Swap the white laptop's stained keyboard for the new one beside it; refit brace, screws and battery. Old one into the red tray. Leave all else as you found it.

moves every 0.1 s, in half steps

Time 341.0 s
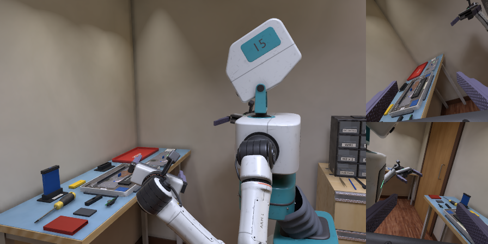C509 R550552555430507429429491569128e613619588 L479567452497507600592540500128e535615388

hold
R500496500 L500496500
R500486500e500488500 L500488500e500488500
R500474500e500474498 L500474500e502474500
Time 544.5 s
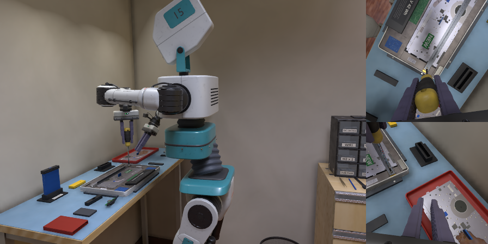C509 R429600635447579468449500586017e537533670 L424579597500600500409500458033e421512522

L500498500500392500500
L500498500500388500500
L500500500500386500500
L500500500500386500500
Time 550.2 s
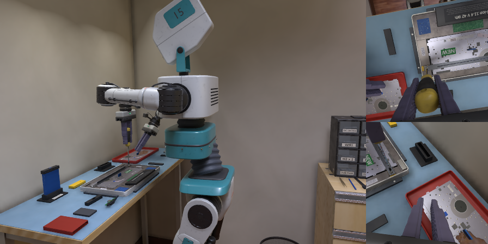C509 R429600635447579468449500586017e537533670 L424579597500600500475500403033e421511522

L502500500500396500500
L500498500500396500500
L498500500500396500500
L500500502500396500500
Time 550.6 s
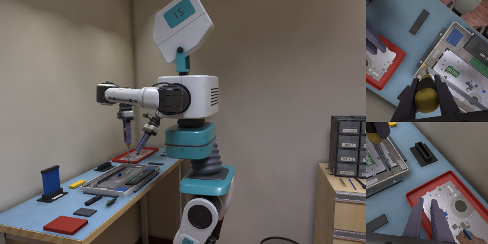C509 R429600635447579468449500586017e537533670 L424579597500600500552500414033e421510522

L500500502500396500500
L500498500500396500500
L500498500500396500500
L500500500500396500500
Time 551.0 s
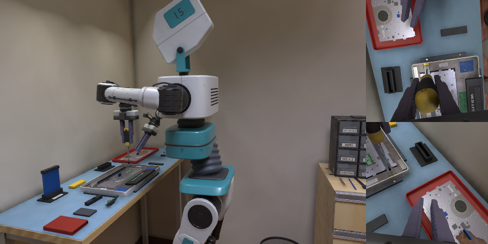C509 R429600635447579468449500586017e537533670 L424579597501600500597499477033e421509522

L500502500500402502500
L500506500500440502500
L500512500500486500500
L500510500500538500500
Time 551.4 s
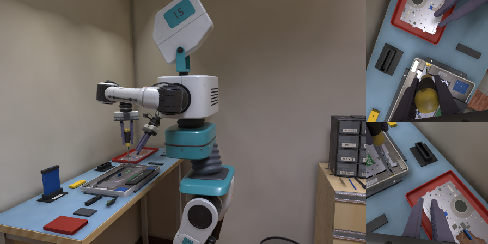C509 R429600635447579468449500586017e537533670 L424580597500600500598500522033e421509522

L500504500500580500500
L500504500500596500500
L500504500500600500500
L500504500500600500500
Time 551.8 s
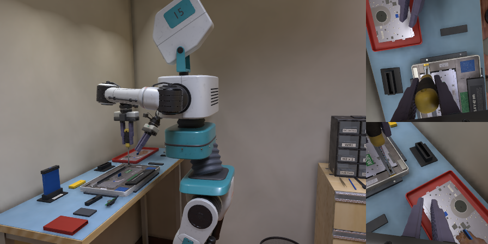C509 R429600635447579468449500586017e537533670 L424580597500600500590500457033e421510522

L500504500500600500500
L500504500500600500500
L498504500500602500500
L498504500500602500500
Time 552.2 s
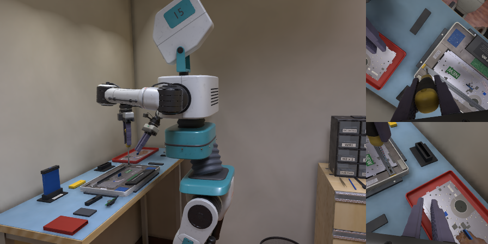C509 R429600635447579468449500586017e537533670 L424580597500600500545500411033e421511522

L500504500500602500500
L500504500500602500500
L500504500500602500500
L500504500500602500500
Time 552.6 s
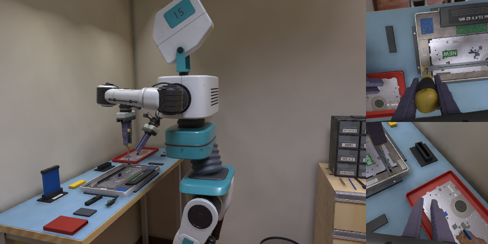C509 R429600635447579468449500586017e537533670 L424580597500600500463500407033e421512522

L500504500500596500500
L500504500500562500500
hold
hold
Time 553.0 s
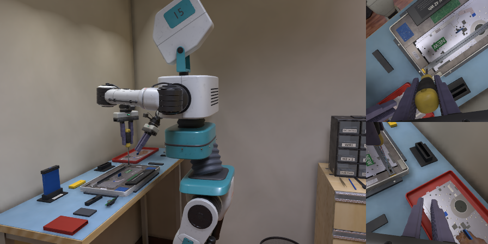C509 R429600635447579468449500586017e537533670 L424580597500600500427500432033e421512522

hold
L500502500500500500500
L500502500500494500500
L500500500500490500500
L500498500500490500500
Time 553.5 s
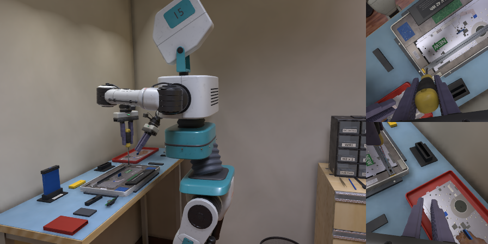C509 R429600635447579468449500586017e537533670 L424580597500600500430500429033e421512522

L500484500
R500498498500500500510 L500468498502496500500
R501494490498496502500 L502468492506488496500
R503488478494490506500 L503476484509478489500
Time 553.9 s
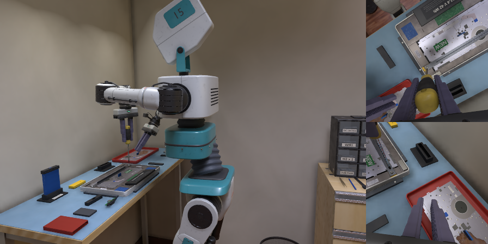C509 R429599634447578467447500585017e537533670 L424575596501600502434502425033e420510520

R504478460489484511500 L505484478513468483500
R507468443483478513500 L506490472517456479500
R512458427477472517500 L506490464520446475500
R513450415473466522500 L506488460524440470500
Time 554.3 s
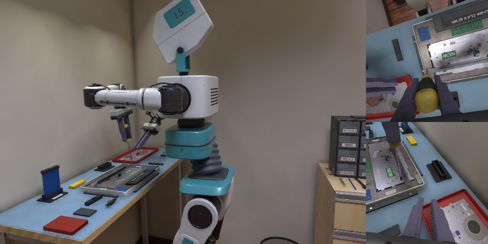C509 R431594625446570453437504577017e539531670 L425573591511598515458518411033e413513504

R513446411471464524500 L507486457526436468500
R514446409471462524500 L505486458526434466500
R517446411471462524500 L508490459524436460500
R517448415473464522500 L508494461521438453500
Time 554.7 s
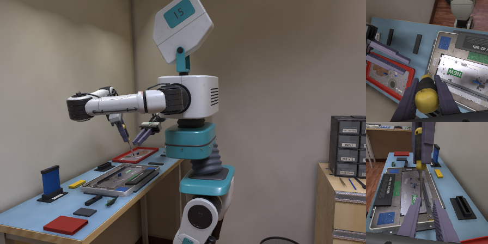C509 R434580602455545423415505553027e538539668 L426570581521586546519542411033e410522476

R516456429477470519500 L508498463517444447500
R513464443481476515500 L510500465516448443500
R510474461487482511500 L510502467516452441500
R506484476492490506500 L508504467516456441500
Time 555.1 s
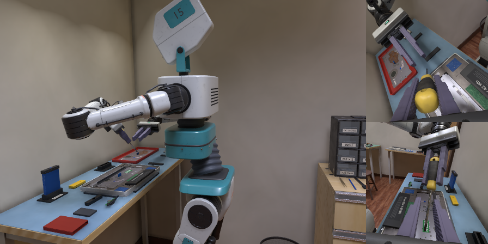C509 R437572589466528410406500535027e533549665 L428570573531567567569533435033e417533453

R503494488496496502500 L506504472515462445500e543530425
L507502478513466453500e540522439
L503504482510472463500
L501502486506478472500
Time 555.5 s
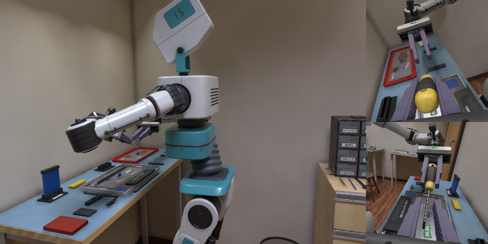C509 R438572588468526409406500533027e533551665 L429570568532548582591509460033e426539439

L501500490505486480500
L502500494503492488500
L502502496502496494500
hold
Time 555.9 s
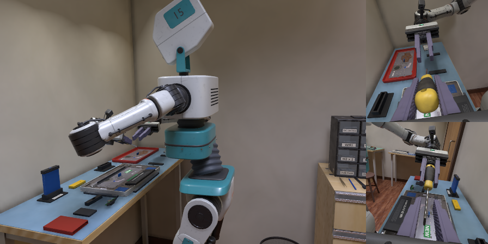C509 R438572588468526409406500533027e533551665 L430571566530542586594500467033e429540436

hold
hold
R495502488
R490506475
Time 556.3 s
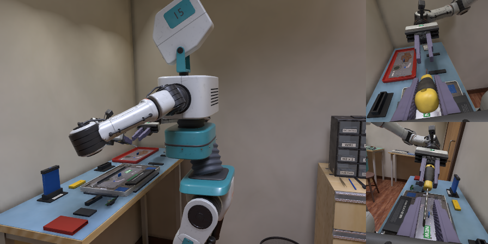C509 R437572586468526409406500533027e532551664 L430571566530542586594500467033e429540436

R486512461500498500500
R485518451
R483514453502500500500
R487512459 L500498500
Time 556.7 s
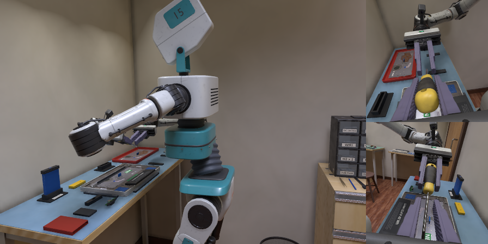C509 R433575576469526409405500533027e526557662 L430571566530542586594500467033e429540436

R490508469
R493506476
R495504488
hold
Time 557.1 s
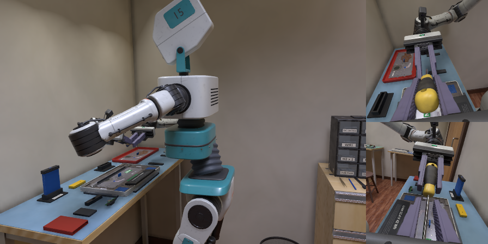C509 R432576572468527409405500533027e523559660 L430571566530542586594500467033e429540436

hold
R500500500500500500474
R500500500
hold
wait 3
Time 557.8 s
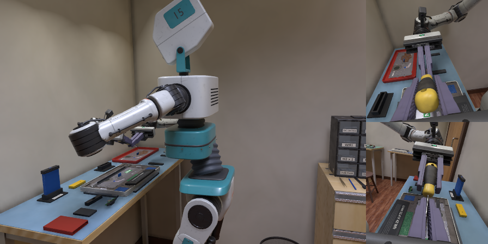C509 R432576572468527409406500533005e523559660 L430571566530542586594500467033e429540436

hold
hold
L498500500500500500519
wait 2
L500500500
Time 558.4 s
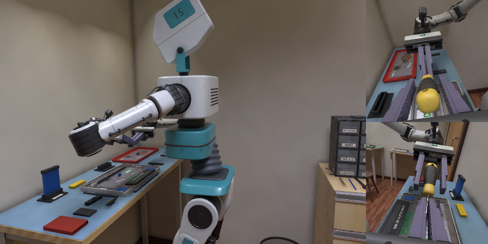C509 R432576572469527409405500533005e523559660 L430571566530542586594500467052e429540436

hold
hold
R500500500502500498500 L500500498496500500500
R500500502506500498500 L498502494490502501500
R500502500514500495500 L495504490480502501500
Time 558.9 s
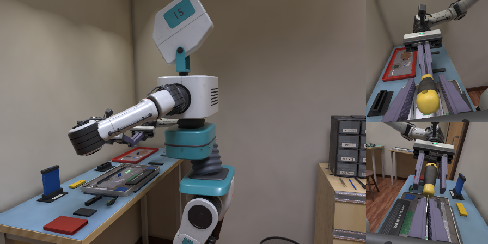C509 R432576572469529410405500533005e523558660 L430571565530545584594499467052e428539436

R500502498522500493500 L493506482470502502500
R500502500526500492500 L492508474458504503500
R500502502527500490500 L488510469448504503500
R500502502527500490500 L486508469448504505500
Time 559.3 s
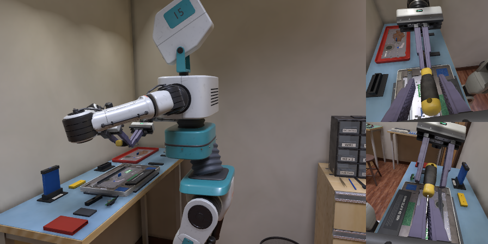C509 R432577572471547417406500533005e517552664 L428572560531568566594490466052e421530442

R500500502526500492500 L488506471454504505500
R500500502522500493500 L491504477466504502500
R500500502514500495500 L493502484478502501500
R500500502508500498500 L498502492488502501500
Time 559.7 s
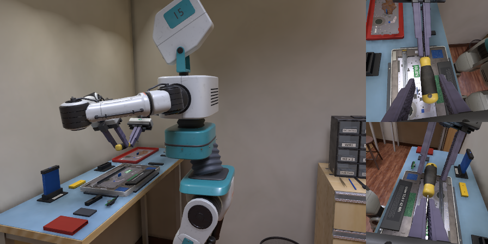C509 R432577573474562426406500533005e510549664 L425573555531584545593483468052e416523451

L502502498494502500500
L500500500
hold
hold
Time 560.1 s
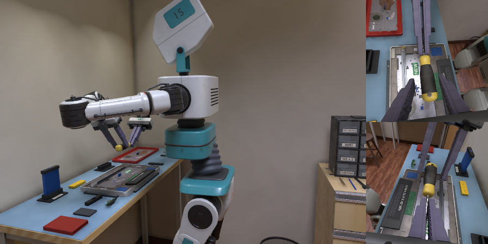C509 R432577573474563427406500533005e510549664 L425573555531585542593482467052e415522452

L504506502
L506512504498500502460
L504508504498500502460
L500502502500500500460
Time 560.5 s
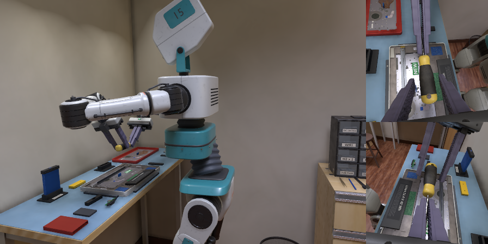C509 R432577573474563427406500533005e510549664 L426575555531586541593483467052e415523453

L500500500
L500500500500500500460
L500498502500500500468
hold
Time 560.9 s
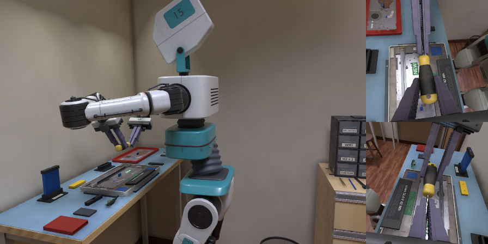C509 R432577573474563427406500533005e510549664 L426575555531586541593482467031e415523453

hold
R500500498500500500500 L500500500
hold
hold
hold
hold
R500500500500500500525
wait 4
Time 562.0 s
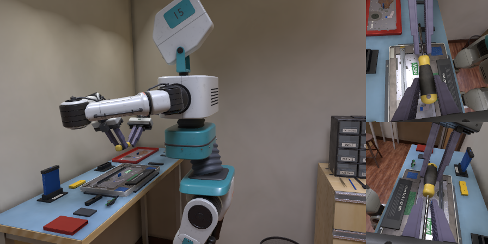C509 R432577573474563427406500533028e510549664 L426575555531586541593482467031e415523453

hold
R502494502
R504486508
R507470518
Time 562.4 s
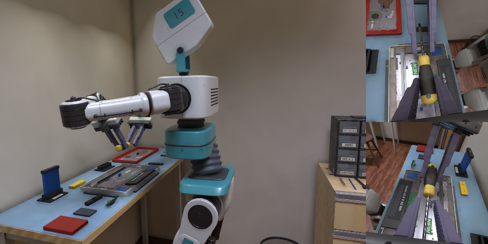C509 R433576573474563427406500533030e510548665 L426575555531586541593482467031e415523453

R510454527
R510446531 L496498492
R512446531 L491498477e509494477
R510454525 L483498459500492500500e517492459
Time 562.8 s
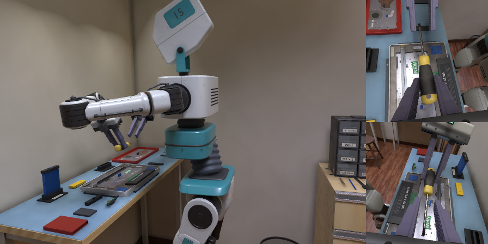C509 R435565580474563427406500533030e514542668 L425575553531586541593482467031e416522451

R507468518 L475494447500480500500e528488438
R505482510 L469490450500464500500e534486436
R502492504 L468486462500450500500
R502504496500500500540 L466484470500438500500
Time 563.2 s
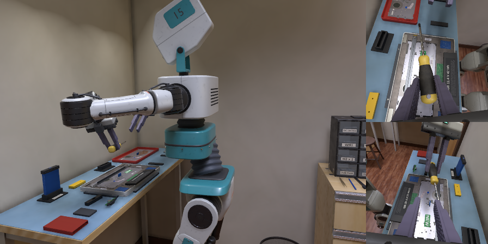C509 R436560582474563427406500533030e515539669 L419573543519586548598483493031e423520437

R503514486502500498500 L462482470498430498500
R508528469506500496500 L460482466500426498500
R513544453509500491500 L458484463500424500500
R518556443511498489500 L459488460500424500500
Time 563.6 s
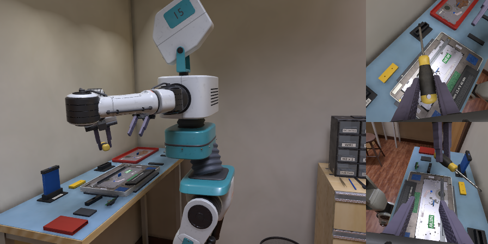C509 R438566576476567429406502533064e511542667 L410569535490586550587483547031e431517428

R520562437511498489500 L459496460500424498500
R522564433511500489500 L457502461500424498500
R522566433511500489500 L455510461500424498500
R524566432513500489500 L459516458500424498500e483500519
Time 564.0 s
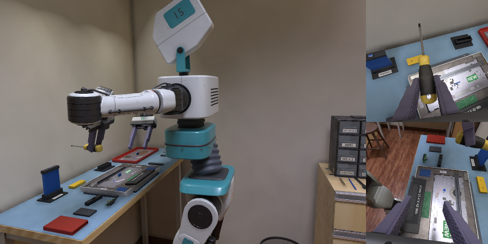C509 R443580561483574435406507532070e500550661 L401570526465586536546482587031e431517427

R522564433513500489500 L463518456500424500500e478498527
R520564439511498491500 L467518454500424500500e474500534
R515564453508498494500 L471518452500422498500
R510556471506500496500 L471520452500422498500
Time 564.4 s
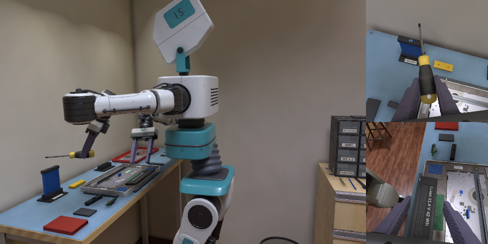C509 R447595548489581442406511532070e490558651 L393574516452587511490482598031e426517433

R505542486 L473524452500424500500
R502524496 L475526451500424500500
L475528453500424500500
L475528455500424500500
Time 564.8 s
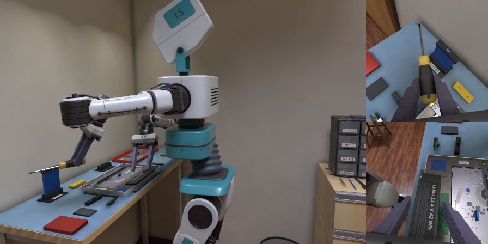C509 R448601546490581443406511533070e490561649 L387580505454587482437482576031e420521442

L477528455500426500500e484510531
R500500500 L480528461500432502500
L484530467500442502500
L489548477500458500500
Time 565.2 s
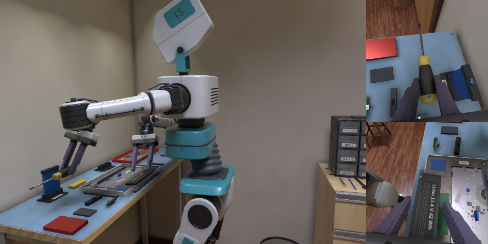C509 R448601546490581443406511533070e491561649 L383586496469587462407482534031e417524448

L493570488500480500500
L498580496500494502500
L502576500
L502562502
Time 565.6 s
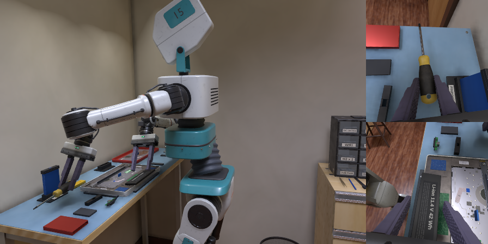C509 R448601546490581443406511533070e491561649 L382601494473587459405482524031e418532450

L500548502
L500534500
L500524500
L500514500
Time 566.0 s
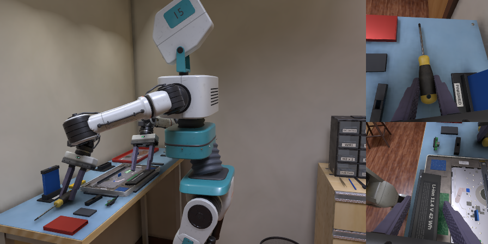C509 R448601546490581443406511533070e491561649 L382611494473587459405482524031e418535451

hold
hold
hold
R500514500 L500500500500500500517
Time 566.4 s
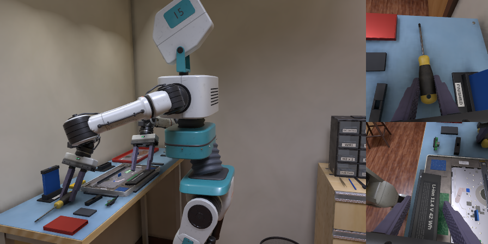C509 R448601546490581443406511533070e491561649 L382612495473587459405482525031e418536451

R498530500 L500496500
R498532500 L500482500
R500528500500500498460 L500466500500500500540
R502516500500502498460 L500450502500502500540
